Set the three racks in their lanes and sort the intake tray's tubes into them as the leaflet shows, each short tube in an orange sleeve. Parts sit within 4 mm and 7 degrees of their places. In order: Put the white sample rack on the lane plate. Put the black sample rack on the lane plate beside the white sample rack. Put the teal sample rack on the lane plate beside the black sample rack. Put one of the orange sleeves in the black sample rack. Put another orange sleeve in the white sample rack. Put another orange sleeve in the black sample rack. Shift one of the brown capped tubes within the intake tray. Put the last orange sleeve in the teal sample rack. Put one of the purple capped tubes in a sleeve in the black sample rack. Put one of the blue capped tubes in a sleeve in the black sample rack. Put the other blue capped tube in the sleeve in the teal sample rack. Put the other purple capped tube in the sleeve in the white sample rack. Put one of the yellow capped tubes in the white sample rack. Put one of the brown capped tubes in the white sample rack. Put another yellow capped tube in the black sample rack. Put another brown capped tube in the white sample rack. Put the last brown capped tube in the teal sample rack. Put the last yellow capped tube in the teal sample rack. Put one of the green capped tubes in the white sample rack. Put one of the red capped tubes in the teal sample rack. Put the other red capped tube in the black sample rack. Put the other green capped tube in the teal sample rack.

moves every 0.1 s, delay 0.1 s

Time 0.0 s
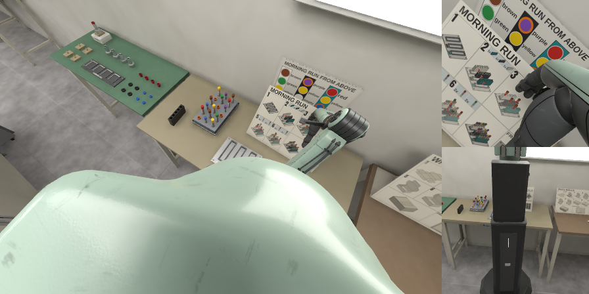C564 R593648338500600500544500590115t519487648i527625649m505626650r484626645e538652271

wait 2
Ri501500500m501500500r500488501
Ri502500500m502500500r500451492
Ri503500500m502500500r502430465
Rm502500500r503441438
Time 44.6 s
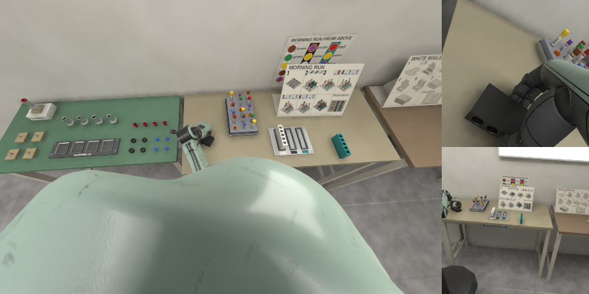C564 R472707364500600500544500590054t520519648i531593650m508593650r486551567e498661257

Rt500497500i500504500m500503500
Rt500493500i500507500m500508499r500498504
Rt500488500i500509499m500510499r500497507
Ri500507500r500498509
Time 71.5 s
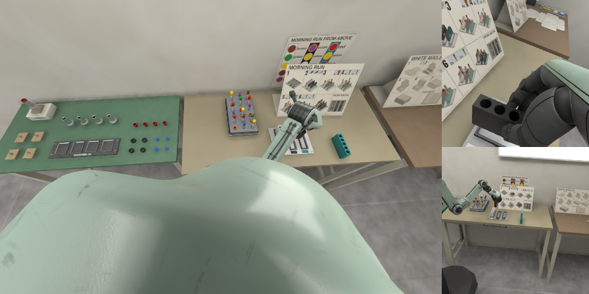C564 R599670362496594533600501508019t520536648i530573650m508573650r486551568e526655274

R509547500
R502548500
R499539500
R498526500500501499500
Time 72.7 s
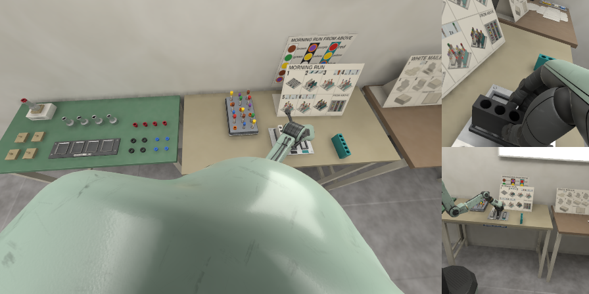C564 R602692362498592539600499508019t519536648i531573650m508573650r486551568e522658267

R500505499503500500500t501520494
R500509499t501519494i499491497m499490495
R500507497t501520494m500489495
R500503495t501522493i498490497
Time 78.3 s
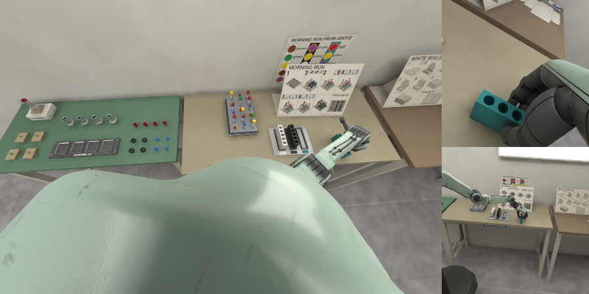C564 R669700348499599517600500507025t519533649i531578650m508577650r486548580e569627286

Rt500504500i500495500m500495500
Rt500499500i500495500m500500499
Rt500506498i499498499m500496498
Rt502519494i498493497m500491496r500501497
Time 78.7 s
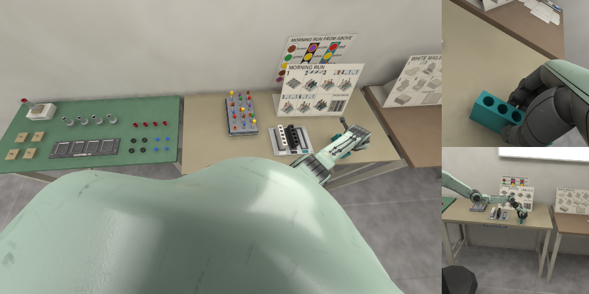C564 R669700348499599517600500507022t519533649i531574650m508575650r486548580e569627286

Rt503530490i498488495m499486494r500500496
R500498500t503532489i498486495m499484493
R500490500t503530489r500500497
R499480500r500500497
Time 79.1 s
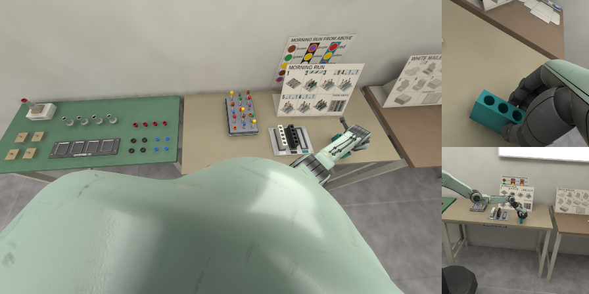C564 R669700347499599517600500507019t520536648i531574649m508574650r486548576e569627285

R493470502r500500497
R484466504r500501497
R473473509r500501497
R462484512
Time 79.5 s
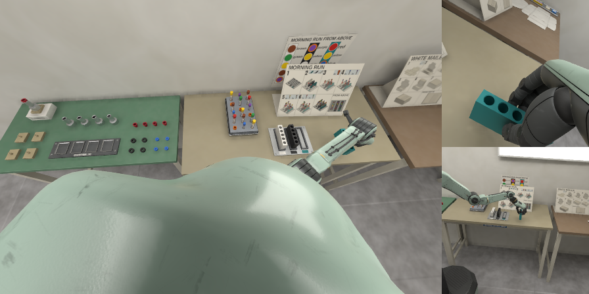C564 R664687349500599517600499507018t520536648i531574649m509574650r486549572e564632284

R456494514r500501497
R454499514
R454500514500500501500
R454500514r500501498
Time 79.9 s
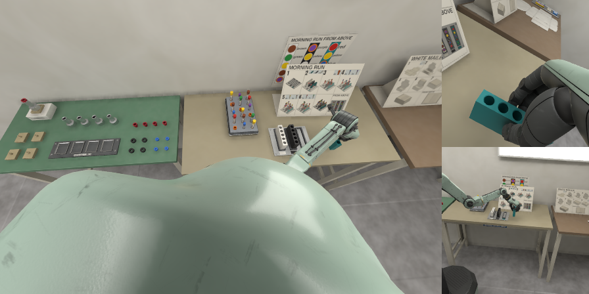C564 R643684355500598517600499507018t520536648i531574649m509574650r486550569e549643283

R453501515
R454502514
R461507512
R470514510500500501500
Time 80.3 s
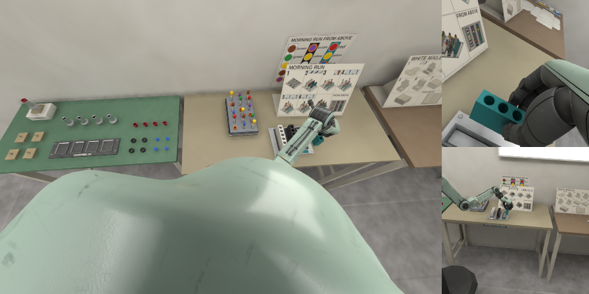C564 R625685361500598517600499507018t520536648i531574649m509574650r486551567e540647282

R482518506
R492516502
R498510500
hold
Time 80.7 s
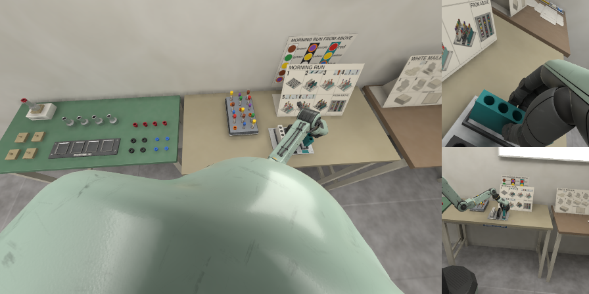C564 R618692363499598517600500507018t520536648i531574649m509574650r486551567e535650281

hold
hold
R500500500502501500500
R500501501504501500500t503527491i498488496m498486494
R499502501505500500500t502525491
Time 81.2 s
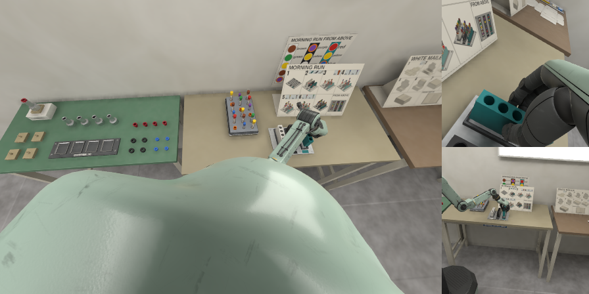C564 R618692363499598519600500506018t520536648i531574649m509574650r486551567e535650281

R499502501504500499500t502524492i498489497m499487495
R500505501t502523492m500488495
R500508500501500500500i499489496
R500507497t502522493i499489496
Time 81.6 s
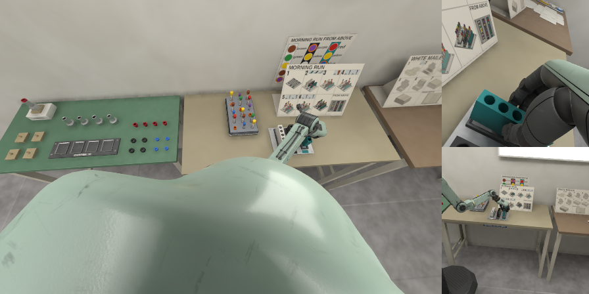C564 R618694364500597524600499506019t520536648i530574650m508574650r486551567e534651279

R500504494499500500500t502521493m499488495
R500503495497500500500
R499504499495500500500
R499504503494500500500
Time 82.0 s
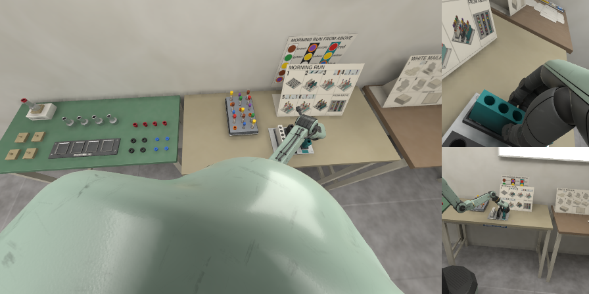C564 R619697362500598521600499506019t520536648i531574649m508574650r486551567e534651279

R499504505494500500500t502523493m499487495
R499502503496500500500
R499500501
hold
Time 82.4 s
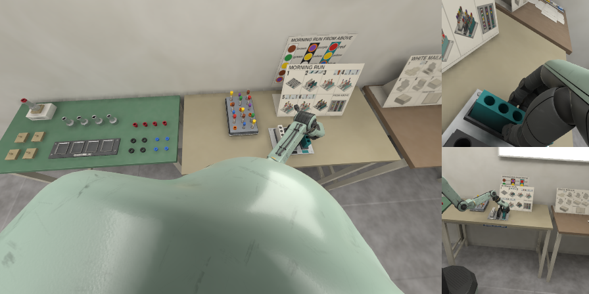C564 R618698363500599515600499506019t519536648i531574649m507574650r486551567e534650282

hold
Rt501512497i499495499m500494498
Rt500500499i500499500m500499500
Rt500499500i500501500m500501500
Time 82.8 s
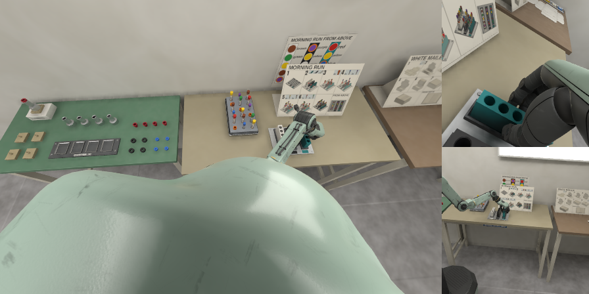C564 R618698363500599514600499506020t519536648i531574650m508574650r486551567e534650282

hold
Rt501500500i500501500m500501500
Rt500499500i500501500m500501500
Rt500496500i500504500m500504500
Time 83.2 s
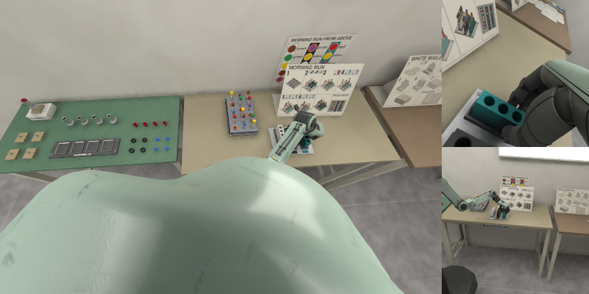C564 R618698363500599514600499506023t519534649i531576650m508576651r486551567e535650282

Ri500505500m500505500
Rt500498500i500503500m500503500
Rm500502499r500498505
R500495500t500501500r500499506
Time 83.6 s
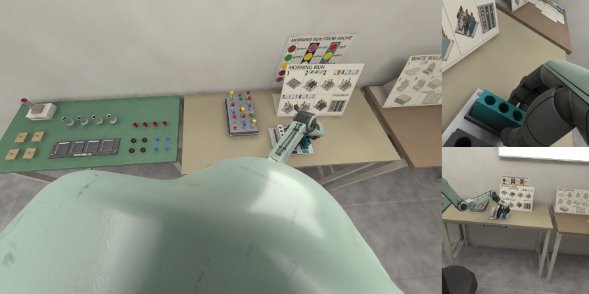C564 R618698363500599514600499506031t519530649i531580650m508581651r486551567e535650282

R500487500r500499506
R500478500r500499507
R500471500r500499506
R500471500m501500500r500499505
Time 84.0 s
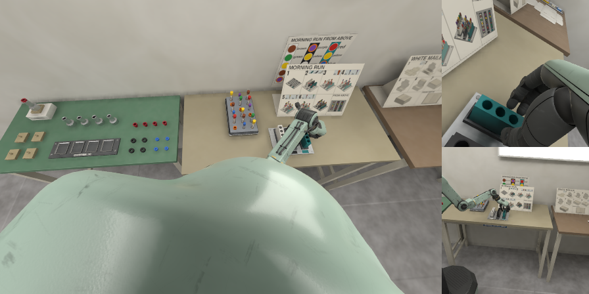C564 R618693363500599515600499506031t519531649i531580650m508581650r486549575e535649282

R500478500
R501487501
hold
R500499500
